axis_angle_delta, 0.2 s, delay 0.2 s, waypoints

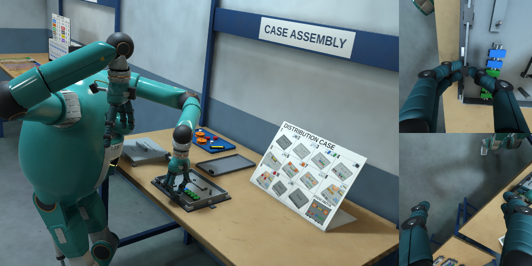R 298 -400 381, 1 0 -100, 0 100 0, 126, tips 0 -75 146, 12 74 147, -12 74 147. L 401 -46 38, -3 1 -100, 65 76 -1, 9, tips 0 13 145, 12 -13 147, -12 -13 147. Base. Camera 678 -1378 780, -15 93 -34, 98 19 9

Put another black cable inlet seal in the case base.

right position: 0.0 0.0 0.0; rotation: -0.22 0.95 -0.23 0.4; index: 0.0 0.0 0.0; middle: 0.0 0.0 0.0
left position: 0.0 0.0 -0.5; rotation: -0.86 -0.51 -0.10 0.1; gripper: 0.0; thumb: 0.0 -0.9 -0.3; index: 0.0 0.7 -0.3; middle: 0.0 0.7 -0.2
base: 0.1 0.0 0.0
